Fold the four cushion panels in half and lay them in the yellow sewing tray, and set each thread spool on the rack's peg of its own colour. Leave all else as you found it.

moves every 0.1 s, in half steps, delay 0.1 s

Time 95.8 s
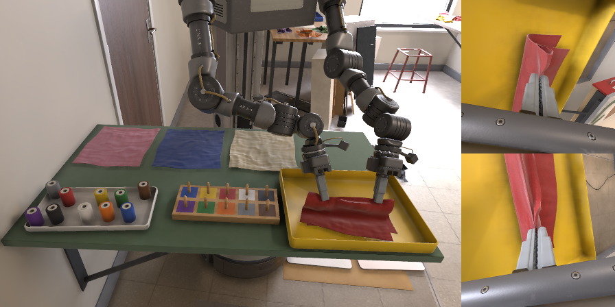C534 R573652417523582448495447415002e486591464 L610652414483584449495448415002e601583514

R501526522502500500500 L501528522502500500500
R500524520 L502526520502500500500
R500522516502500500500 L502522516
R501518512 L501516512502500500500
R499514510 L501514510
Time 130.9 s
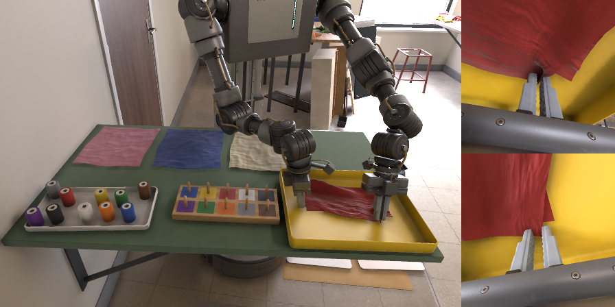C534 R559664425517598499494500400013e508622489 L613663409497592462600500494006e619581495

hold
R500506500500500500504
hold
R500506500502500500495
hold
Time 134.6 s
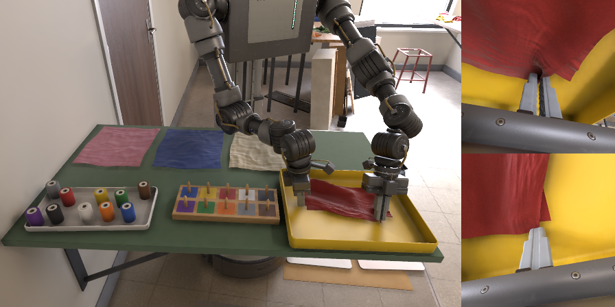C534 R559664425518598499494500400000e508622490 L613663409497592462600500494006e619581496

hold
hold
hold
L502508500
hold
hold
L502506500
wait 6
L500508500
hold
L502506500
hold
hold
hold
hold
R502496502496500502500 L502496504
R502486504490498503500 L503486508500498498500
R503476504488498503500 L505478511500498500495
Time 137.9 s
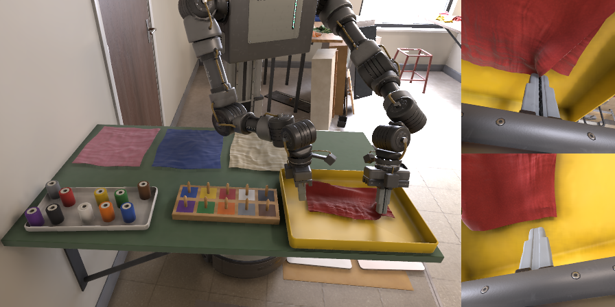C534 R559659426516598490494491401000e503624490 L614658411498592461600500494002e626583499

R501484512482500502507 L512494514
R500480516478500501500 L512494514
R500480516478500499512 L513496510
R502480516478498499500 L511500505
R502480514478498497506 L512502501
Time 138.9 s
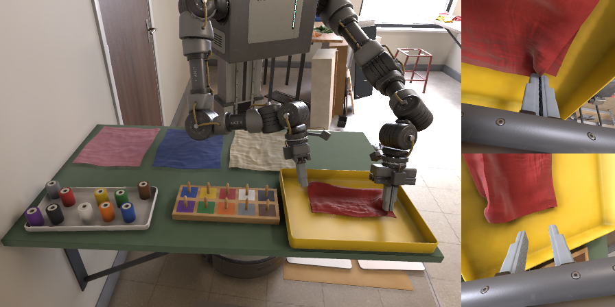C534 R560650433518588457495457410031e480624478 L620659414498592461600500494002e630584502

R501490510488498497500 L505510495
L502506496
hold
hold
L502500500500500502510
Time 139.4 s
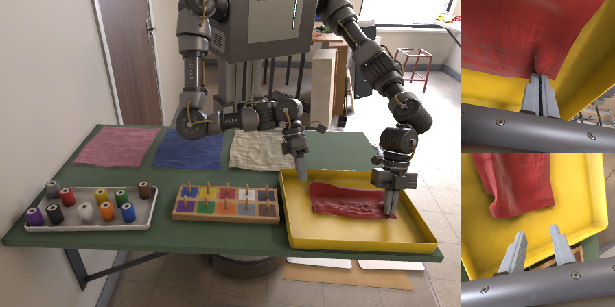C534 R560648435521584450495449414034e474619470 L621661413498592461600500494002e629583501

L502500500500500502514
L502498500
L502498500498500500506
L502498500
L502498500
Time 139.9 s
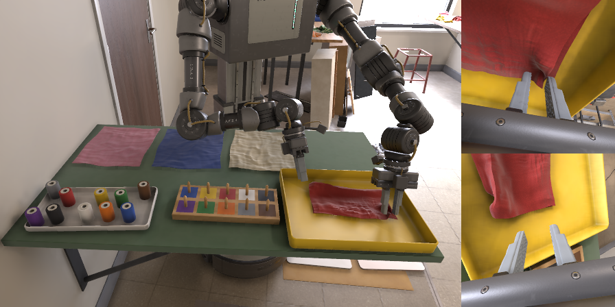C534 R560648435521584450495450414034e474620471 L621661413497592461600500494022e629583501

hold
L500498500
hold
hold
hold
L501482508
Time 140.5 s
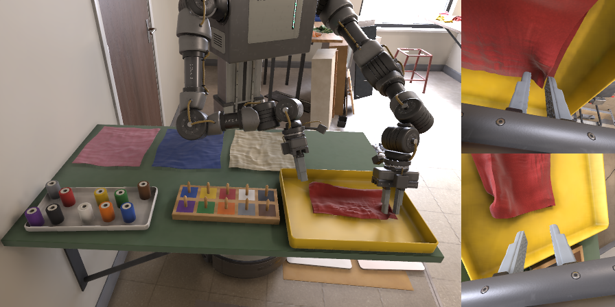C534 R560648435521584450495450414034e474620471 L621660413498592460600500494022e630584501

L502464514502502500500
L503456523500508496500
L503460527499518492500
L500468532499526488500
L498470532500532486504
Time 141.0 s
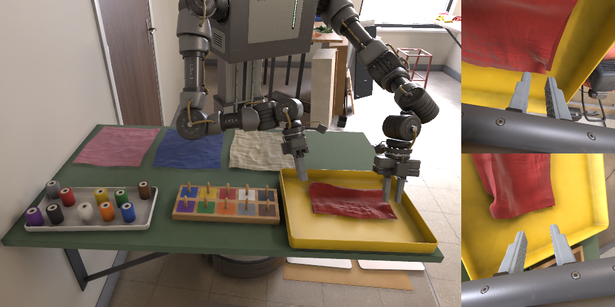C534 R560648435521584450495450414034e474620471 L622652417498592460599496486022e636584505

L496476530498534486500
L497478528498534486506
L494482530498536486500
L493484527498536486503
L491488525498534486500e523490511
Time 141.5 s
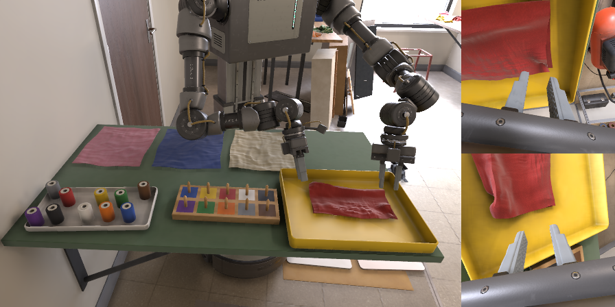C534 R560648435521584450495450414034e474620471 L621646425498591459589483458031e644584510

L489490523498534486500
L490492519498532486500
L488494517498530486503
L491496511499524490500
L493498507499518492500
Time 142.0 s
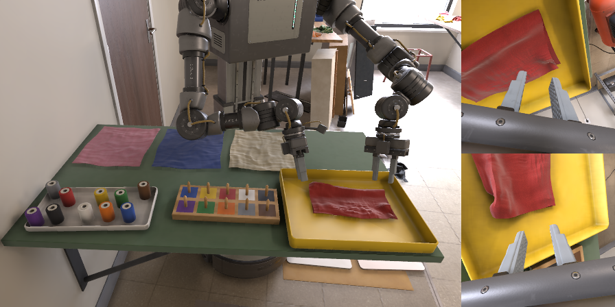C534 R560648435521584450495450414034e474620471 L618644430498591458571472436034e649582513

hold
L498500502
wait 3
R500496500 L500496500
R500484500e500484498 L500484500e500484498
R500468500e500466498 L500468500e498466498
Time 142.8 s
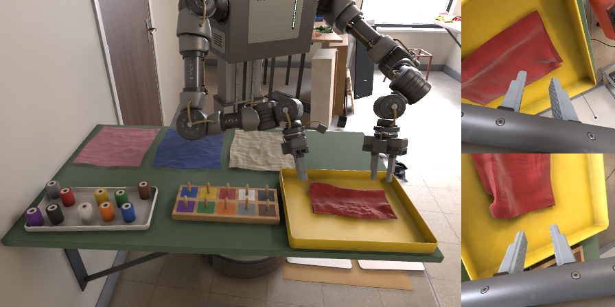C534 R560648435521584450495450414034e474620471 L617644431498591458567470432034e649582514

R500452500e500454498 L500452500e500452498
R500444502e500454498 L500444502e500450496
R500448502e500456498 L500448500e500454498
R500454500e500456500 L500454500e498456500
R500458500e500456500 L500460500e498456500
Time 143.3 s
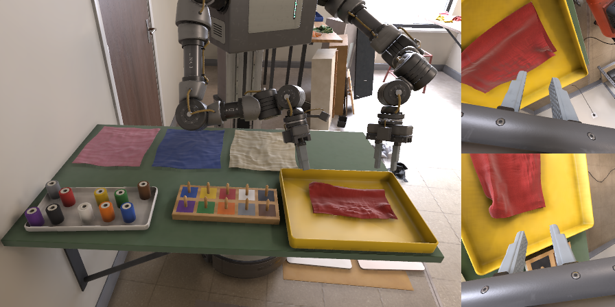C534 R560636435521584450495450414034e475610470 L617632430498591458567470432034e650571513

R500458500e500456500 L500458500e500456500
R500458500e500456500 L500458502e500456500
R500458500e500456502 L500458502e498458500
R500464500e498456504 L500464500e498460502
R500480500e498470504 L500480500e498474502
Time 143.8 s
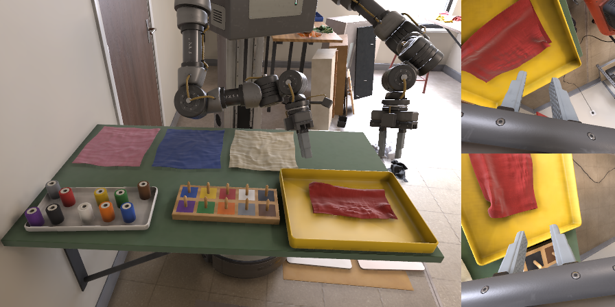C534 R560625435521584450495450414034e475598470 L617622430498591458567470432034e650560513

hold
hold
hold
hold
hold
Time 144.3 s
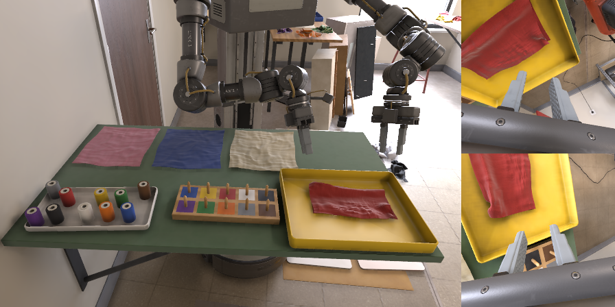C534 R560623435521584450495450414034e474595471 L617619430498591458567470432034e649557514

B498500500
B488500500
B473500500
B461500501
B458500502
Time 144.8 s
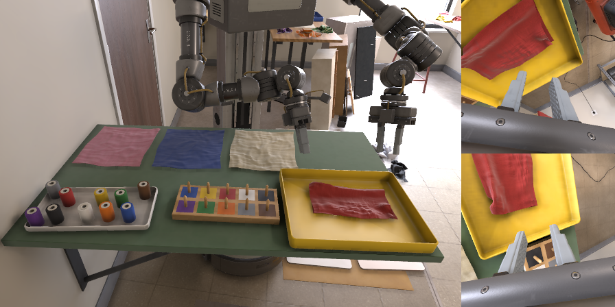C534 R558624438520584450495450413034e471595476 L615620433497591458567471431034e647557518

B464500502
L500500500 B479500502
R505506489 B492500496
B492500481
L503508488 B485500462
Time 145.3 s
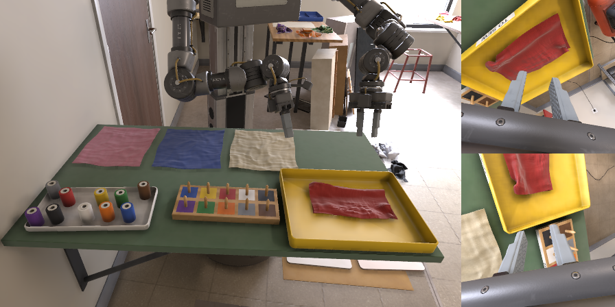C534 R550622455521584449495449414034e465595489 L607618450498590457566469432034e640557531

R491496507 L489494505 B478501448
R484490518 L482484516 B473501439
B471501438
L497494508500500500500 B473501442
B478501450
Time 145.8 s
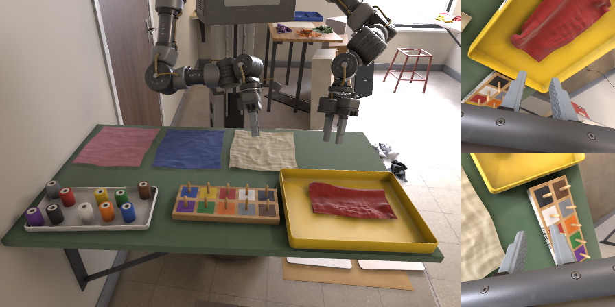C534 R520623461511584447478450416034e443595512 L575619445490591459552470420034e624557520

B485500465
L509508489 B493500483
R502502496 L504502498
R502498502 L503496504
L502498504
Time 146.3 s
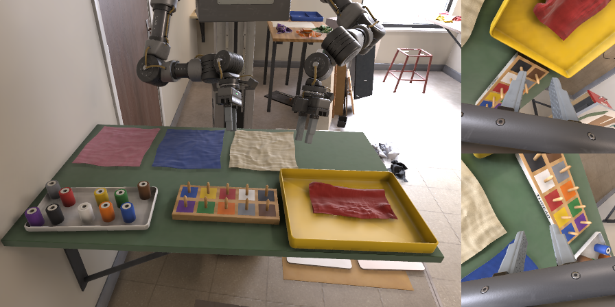C534 R505623468505584446469450419034e434595528 L558619445485591461543470415034e614557515

hold
hold
hold
hold
hold
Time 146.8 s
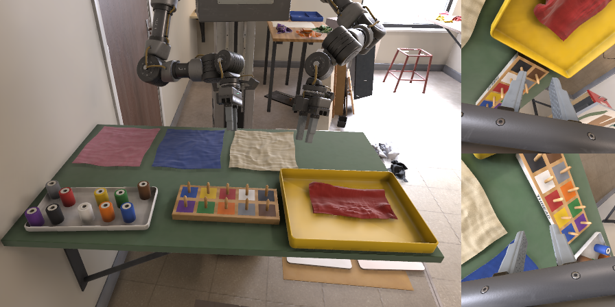C534 R505623468505584446469450419034e434595528 L558619446485591461543470415034e614557515

hold
R501504508502498500500 L503506512500502498500
R502510516504496500500 L503512525502506498500
R503518527508494499500 L505520541504510497500
R504522537512494499500 L506524553507514495500
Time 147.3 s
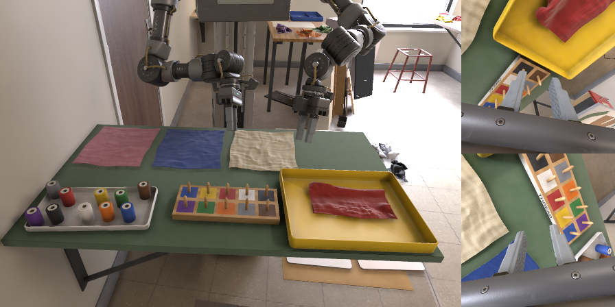C534 R505624469505585447471451418034e434595529 L559620448485591462541471414034e615558516

R505528545514492502500 L508532567507516493500
R506530547514490502500 L510534572507516493500
R506532547514490500500 L509538574509518491500e526504517
R506532549516490500500 L509538574509518491500e525498513
R506530549516490500500 L509536574509518491500e523498513
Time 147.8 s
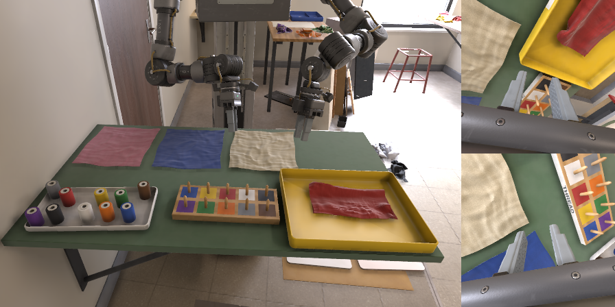C534 R506630478508590457476459412034e438601541 L560627462485594468529473408034e620562521

R504532549516490500500 L509536578509518493500e523496511
R504530549514490500500 L509534576509518493500e521498511
R506530549514488502500 L509536574509516493500
R506530549514488502500 L509536574509516493500
R504530547516490502500 L510536572509518491500e510508513
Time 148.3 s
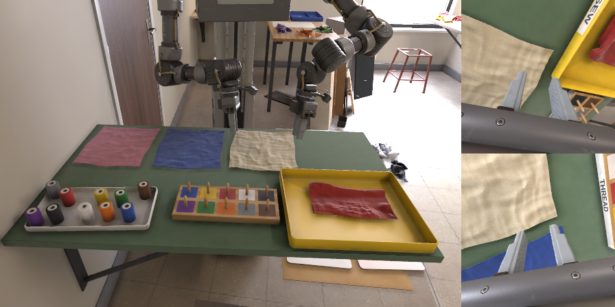C534 R508639492512595471486473405034e444606555 L563637483488597478511479403034e625562525

R504530547516492500500 L508534569509518493500e509498505
R503526541512492499500 L507530561507516493500e507500505
R502520531510494501500 L506522547505510495500
R502512520506494501500 L504516535504508497500
R501508512
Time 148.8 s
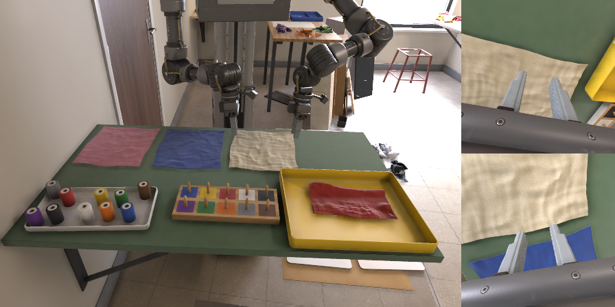C534 R509645503513598484494484401034e449607566 L565645499492599485497485401034e627563527

L501504506
hold
hold
hold
R500512502504502500500 L498512500502500498500
R502526504508502499500 L498526500506502499500
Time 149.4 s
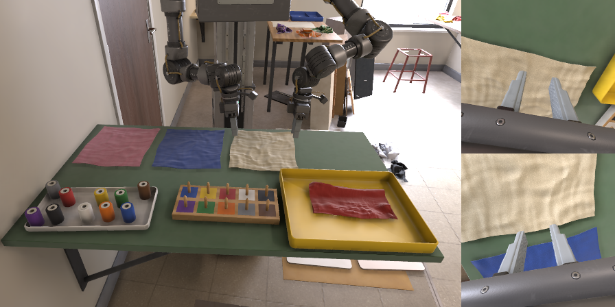C534 R509647504513598485495486401034e449607567 L565647501492599487495486401034e628564528

R503540506510504499500 L496540502510504499500
R503546508510504499500 L496546503512504499500
R503550508512504499500 L494550503512502499500
R503548508512504499500 L496548503510502499500
R503542510510502499500 L496542502510504499500
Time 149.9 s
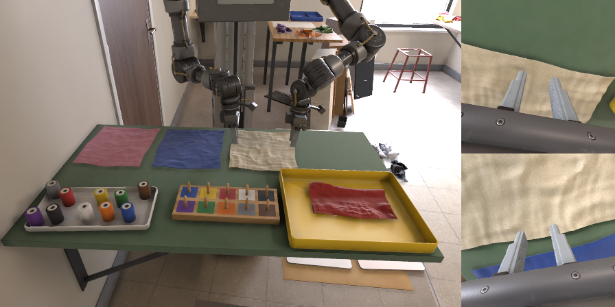C534 R510657506514599494492495400034e457607572 L564657502493600496492495400034e623568528

R501534508508502499500 L498532504508504499500
R500518504 L496518502
R500506500
hold
hold
hold
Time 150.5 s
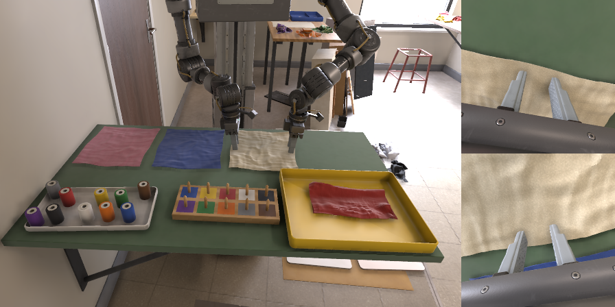C534 R510663507514599499490500400034e463607574 L563663502493600500490500400034e619571527

R500502500 L500502500
R500504500 L500504500
R500506500 L500506500
R500504500 L500504500
R502504500 L500504500
R502504500 L500506500
